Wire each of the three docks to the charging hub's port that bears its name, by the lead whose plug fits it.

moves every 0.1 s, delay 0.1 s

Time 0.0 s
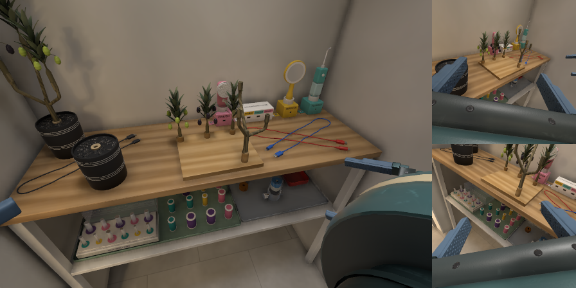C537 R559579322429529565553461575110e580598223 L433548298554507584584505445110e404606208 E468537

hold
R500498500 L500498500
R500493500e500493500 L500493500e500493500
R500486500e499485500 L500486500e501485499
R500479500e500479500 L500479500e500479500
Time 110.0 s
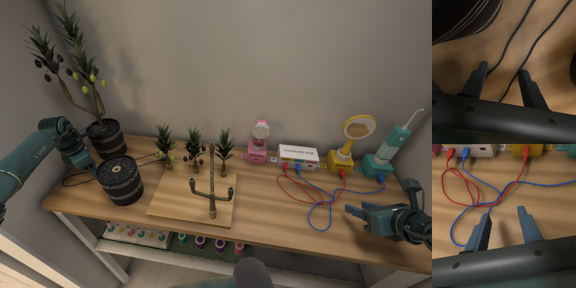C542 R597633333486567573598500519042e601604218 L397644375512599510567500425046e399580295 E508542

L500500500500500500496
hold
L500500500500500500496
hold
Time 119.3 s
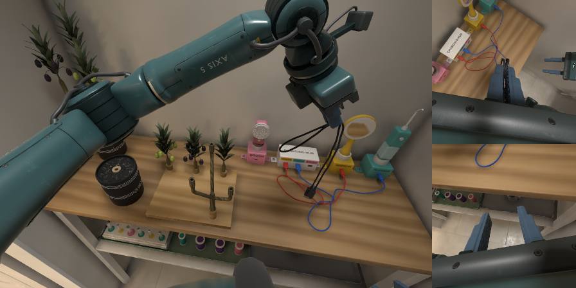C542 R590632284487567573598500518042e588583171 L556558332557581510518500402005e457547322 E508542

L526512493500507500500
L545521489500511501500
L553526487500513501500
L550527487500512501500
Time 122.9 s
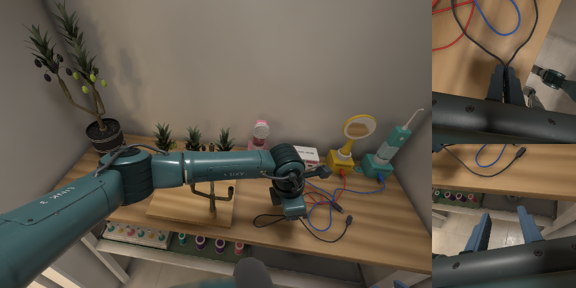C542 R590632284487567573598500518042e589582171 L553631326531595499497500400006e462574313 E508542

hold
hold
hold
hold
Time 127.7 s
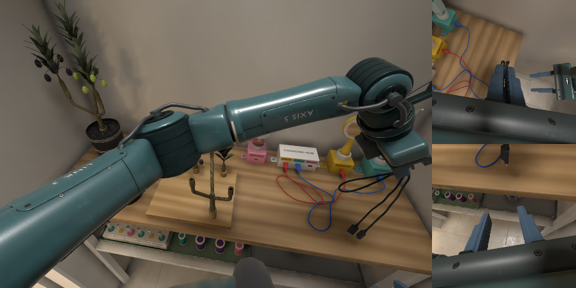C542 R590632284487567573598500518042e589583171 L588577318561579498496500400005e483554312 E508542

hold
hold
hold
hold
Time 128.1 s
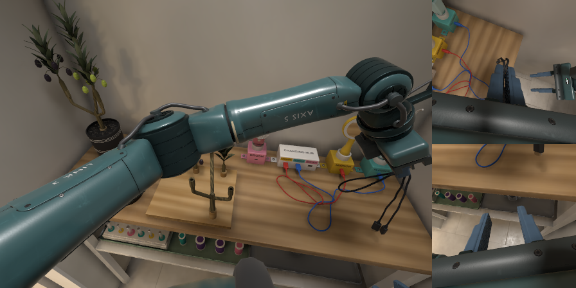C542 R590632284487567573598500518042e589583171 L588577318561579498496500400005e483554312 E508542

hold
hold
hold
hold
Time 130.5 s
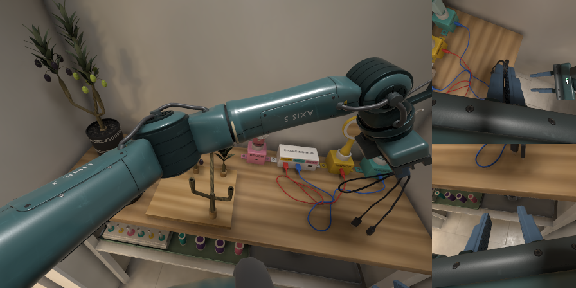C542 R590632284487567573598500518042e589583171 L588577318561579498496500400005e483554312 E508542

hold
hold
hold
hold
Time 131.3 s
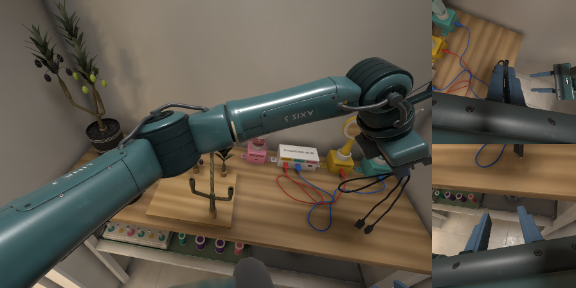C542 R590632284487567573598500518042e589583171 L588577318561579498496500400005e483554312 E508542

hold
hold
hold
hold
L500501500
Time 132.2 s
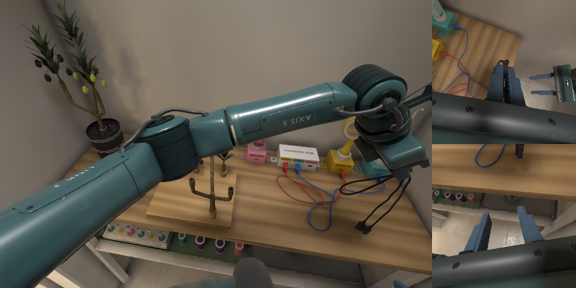C542 R590632284487567573598500518042e589583171 L590579318564577496495499400005e483556311 E508542

L510509499500502495500
L510508500500502495500
L509509500500502495500
L509509499499502495500
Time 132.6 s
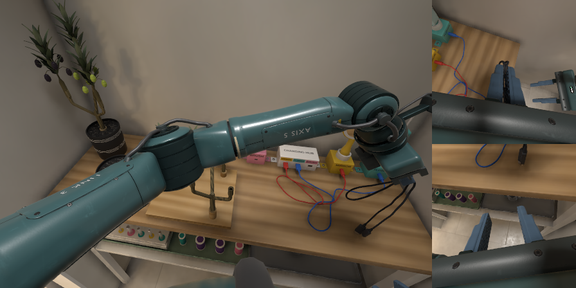C542 R590632284487567573598500518042e589583171 L594583318569572494492500400005e484559310 E508542

L510509499499502495500
L508509500500502496500
L497511501500501501500
L483515504500501506500
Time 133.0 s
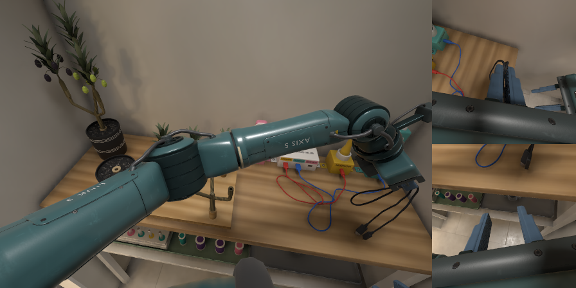C542 R590632284487567573598500518042e588583171 L598587318573568492489500401005e485563308 E508542

L470520506501501510500
L463525508502502513500
L462526508501502513500e481507507
L462526508501502512500
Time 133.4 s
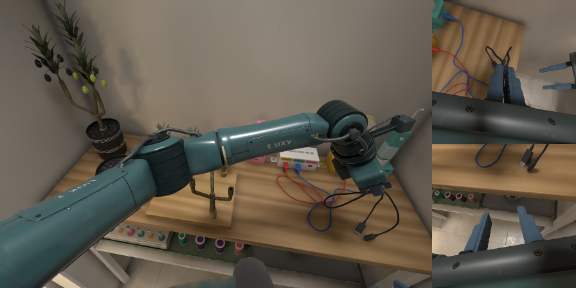C542 R590632284487567573598500518042e589583171 L585596321562578492487500401005e479564311 E508542

L462527508501502511500
L462527508501503510500
L463527507501503510500
L463528507502502510500
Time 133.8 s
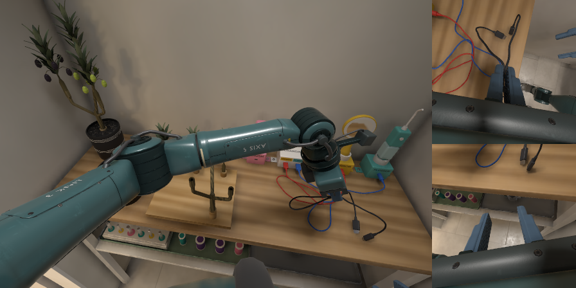C542 R590632284486567573598500518042e589582171 L569607324549587492484500401006e470568314 E508542

L465528508502502510500
L465529508501503510500
L468532508501502510500
L471535508502502510500
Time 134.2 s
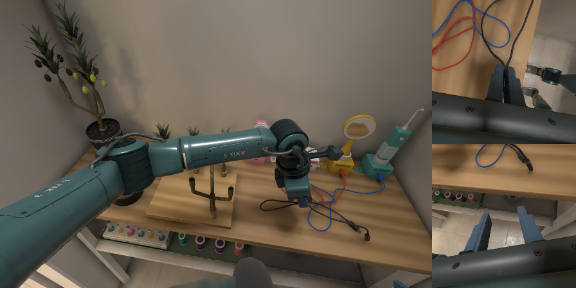C542 R590632284487567573598500518042e589582171 L554619328536593493481500402006e462570315 E508542

L476534508502502510500
L480530507502501509500
L485524505501501506500
L489518503501500505500
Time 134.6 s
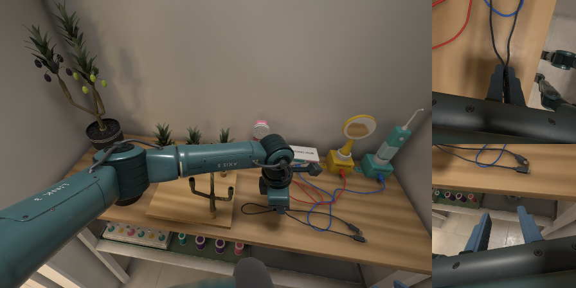C542 R590632284487567573598500518042e588583171 L544633331523597495479500402006e460573315 E508542

L494509502
hold
hold
hold
L500500500500501500525
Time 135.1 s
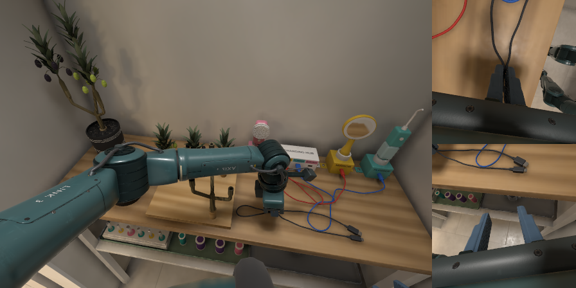C542 R590632284487567573598500518042e589583171 L542636331520598496479500402006e459574314 E508542

hold
L500500500500500500500
hold
hold
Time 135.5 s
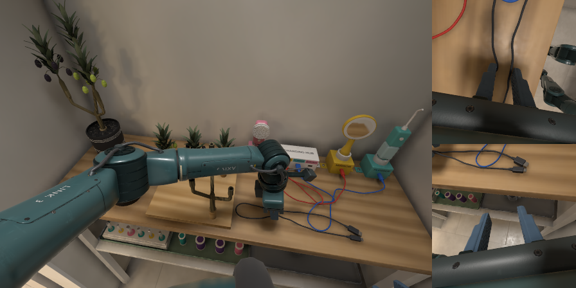C542 R590632284487567573598500518042e589583171 L542636331520598495479500402029e459574314 E508542

hold
R501498501498502500500 L498495497
R503494503495506499500 L494487490500500501500
R506492507492513499500 L490482478500499501512
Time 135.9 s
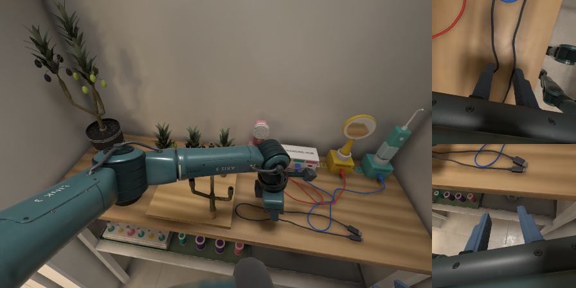C542 R590632284488568572599500516042e588583171 L542635330520598496479500402031e459573314 E508542

R509494512488521499500 L486484462500496499500
R511498516485526500500 L480490451499493496500
R511499517485527501500 L475498449499492494500
R510500516485527503500 L469504455499491493500e456519489
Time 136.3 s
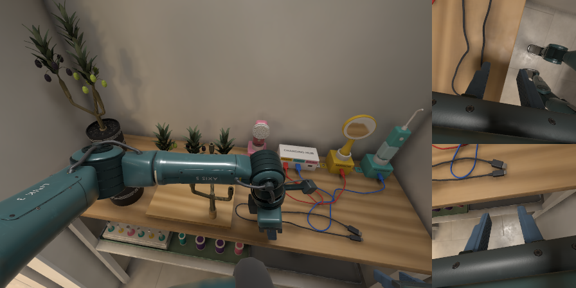C542 R594630290508580559599500486042e581598181 L535629314523597497486500401043e449574316 E508542

R507501515487526504500e518521553 L465507463498491491500
R506501515488526505500e542504549 L460508470498491489500
R507501515489528505500e545496549 L455509477499491487500
R507500516491530505500e531497550 L453508483500491485500
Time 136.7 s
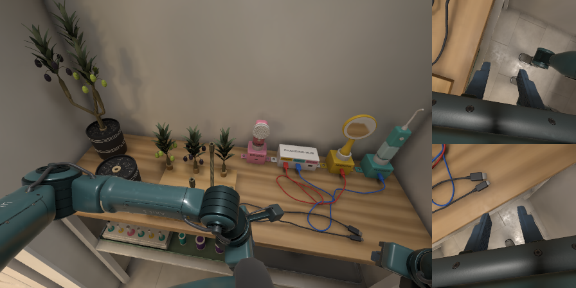C542 R597630297521590538587501450042e588608203 L519632300537593500499500400043e428581310 E508542

R504500517494531505500e517499547 L455505489500491485500
R503500517496530504500e511499543 L462501492500493489500
R504500517498530503500e509497540 L473499494500497494500
R503500518499531502500e508495537 L483499495
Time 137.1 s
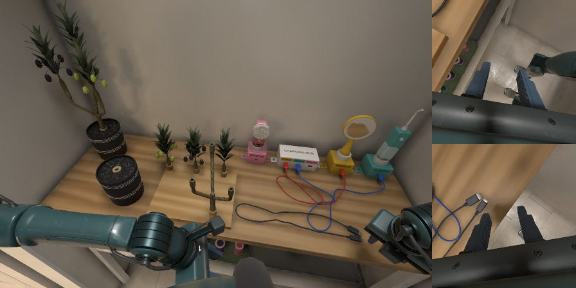C542 R599630304528594519558500418042e598607223 L501634295553585505510500401043e400581295 E508542

R502500518500531500500e507493536 L492500497500500499500
R501500518501531498500e507491535
R500501517501530497500e519480535
R500501516501531496500e529468538
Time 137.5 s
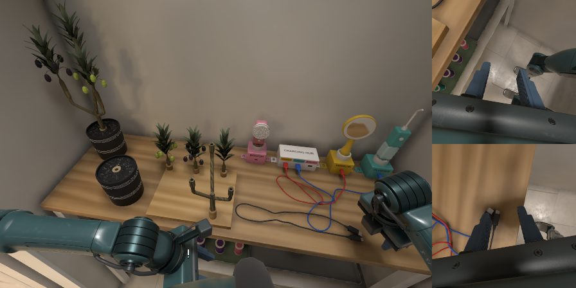C542 R599630312534594505516500401042e601604239 L498634294555584505510500401043e394578291 E508542

R501503514500531495500e527463539
R500506513500531494500e516467538 L500500500
R499510510499531494500e505474535
R498512507499529495500e498482530
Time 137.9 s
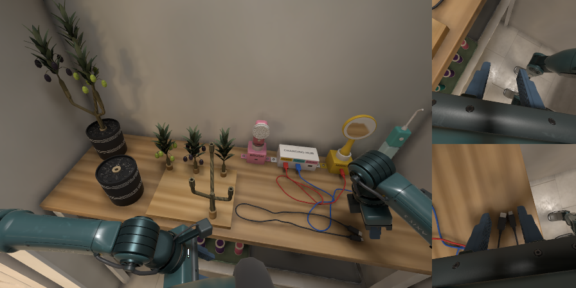C542 R599632318540591488472500404042e611590255 L498634294555584505510500401043e394578291 E508542

R498513504498526496500e495489523
R498512501498521496500e494495517
R498512500498514497500e494498511
R499510499499508498500e495500506
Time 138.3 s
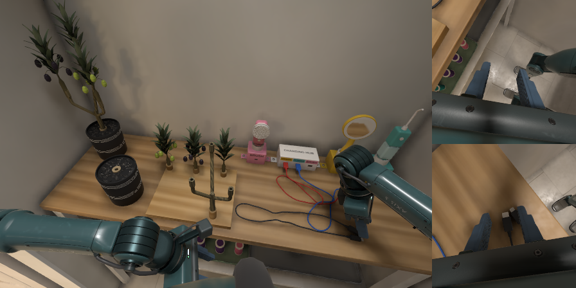C542 R599637319539587471441500419042e609585265 L498634294555584505510500401043e394578291 E508542

hold
hold
R499500500500500500500
hold
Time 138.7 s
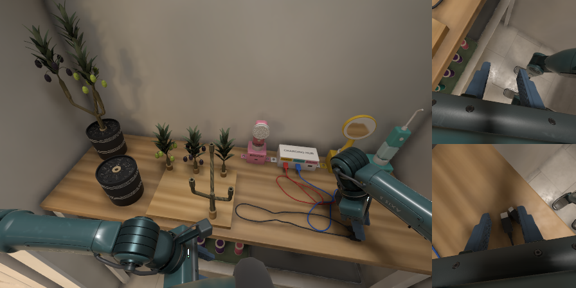C542 R598639319539587469437500422042e608585267 L498634294555584505510500401043e394578291 E508542

R496501504500498500479
R486502512500494500500e495494513
R480502515500492500500e493490518
R486501510
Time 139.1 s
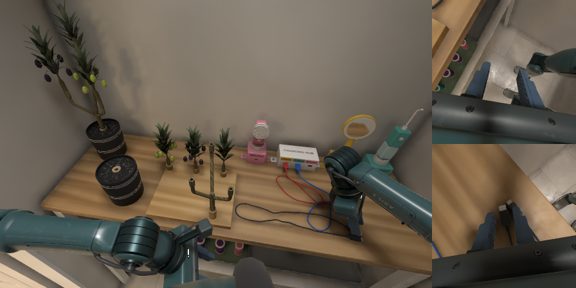C542 R595640322541586471441500419023e607584269 L498634294554584505510500401043e394578291 E508542

R496500503500498501500
hold
hold
hold
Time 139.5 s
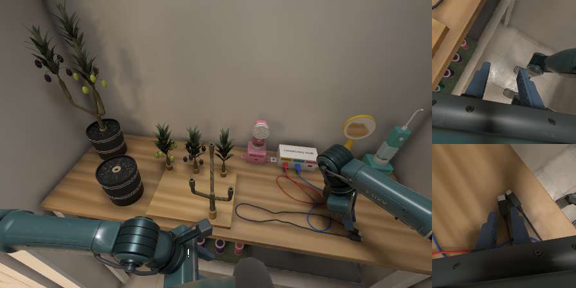C542 R593640323541587472444500417021e605583272 L498634294555584505510500401043e394578291 E508542

hold
R500501499
R500504499500500499500
R499506499
R499506500
R500505500
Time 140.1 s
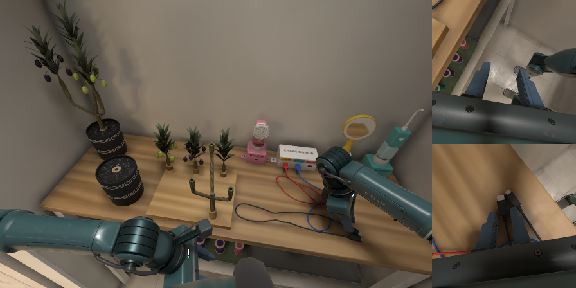C542 R592641323542586472444500417021e605583272 L498634294555584505510500401043e394578291 E508542

R500506500
R500506500
R500506500
R500506500
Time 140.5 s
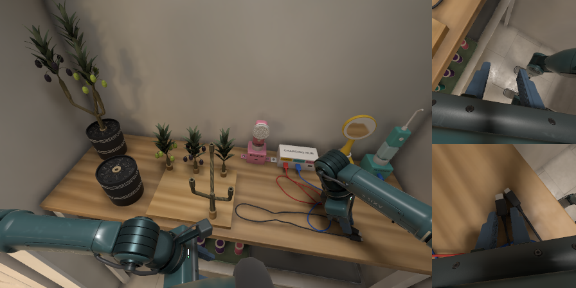C542 R592644323542586472444500417021e604584272 L498634294555584505510500401043e394578291 E508542

R500506500
R500500500
hold
hold
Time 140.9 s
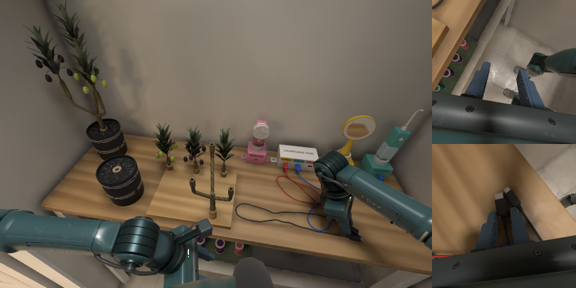C542 R593644323542586472444500417021e604584273 L498634294555584505510500401043e394579291 E508542

hold
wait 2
R502500499
R504500497
R506500496
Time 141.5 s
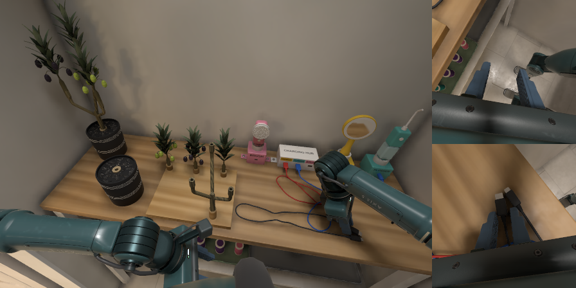C542 R593644323542586472444500417021e605584272 L498634294555584505510500401043e394578291 E508542

R506500496500500500479
R504500497
hold
hold
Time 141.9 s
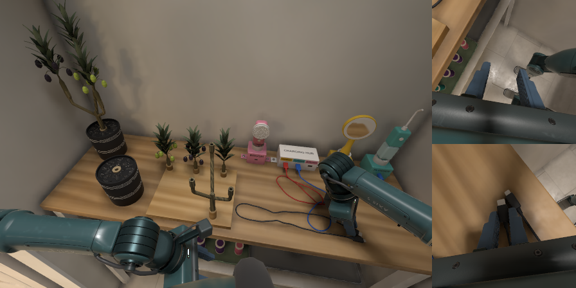C542 R595644322542586472444500417016e606584270 L498634294555584505510500401043e394578291 E508542

hold
hold
R500494501500495500500
R500486503500489500500
R500478507500481500500e512482502
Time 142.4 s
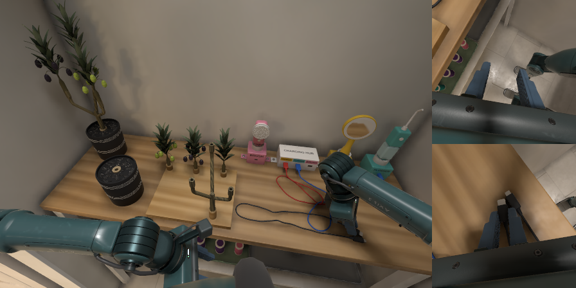C542 R595642322543586474448500414015e607583270 L498634294555584505510500401043e394578291 E508542

R499474511500475500500e515476504
R498473515500471500500e514473506
R496475517500470500500e511476505
R495477520500470499500e508480504
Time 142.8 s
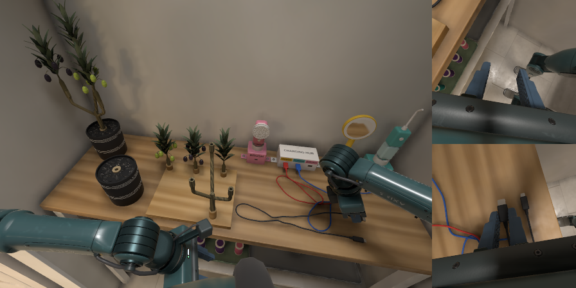C542 R594632327550586491482500402015e612575271 L498634294555584505510500401043e394579291 E508542

R494481522500471499500
R492485525500471500500
R491489528500471500500
R489496529500470499500
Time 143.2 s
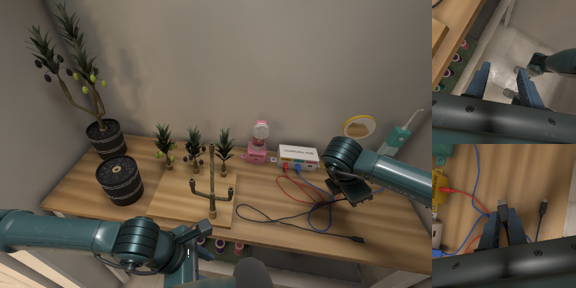C542 R591624336550586513525500403015e615568273 L498634294555584505510500401043e394578291 E508542

R488502529501470499500
R488508527501470500500
R489511526501471500500
R490514525501470500500
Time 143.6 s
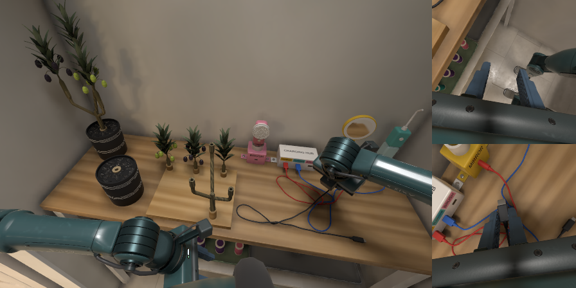C542 R587626348541585533563500423015e614566274 L498634294555584505510500401043e394578291 E508542

R490516523501470500500
R490517521501471500500
R491518520501471500500e501499499
R493517519501473500500e501498500
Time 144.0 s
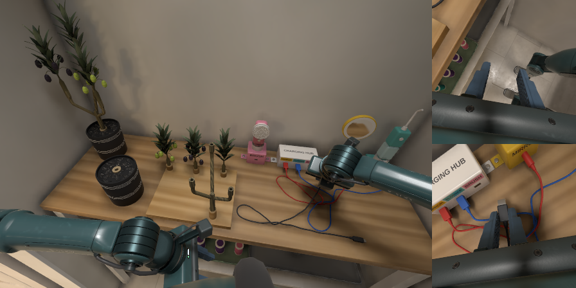C542 R582633358523584548590500457015e615567273 L498634294555584505510500401043e394578291 E508542

R495513517501478500500
R497510514501485500500
R499507512501491500500
R500504507
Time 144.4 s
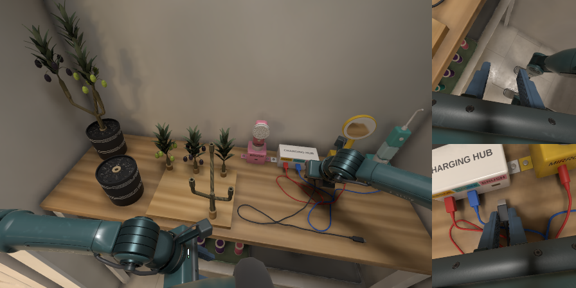C542 R580638365509584554599500484015e614567274 L498634294555584505510500401043e394578291 E508542

R500502502500499500500
hold
hold
hold
R500500502
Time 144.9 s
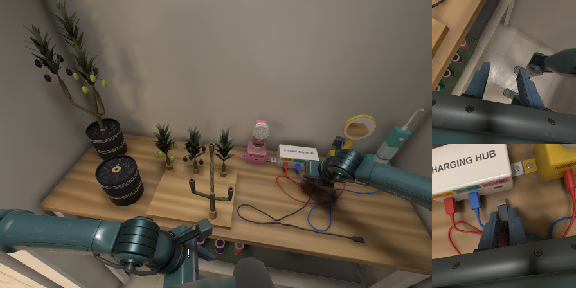C542 R580639366508584554599500486015e613567275 L498634294555584505510500401043e394578291 E508542

R500500505
R499499506
R500499506
R500500506
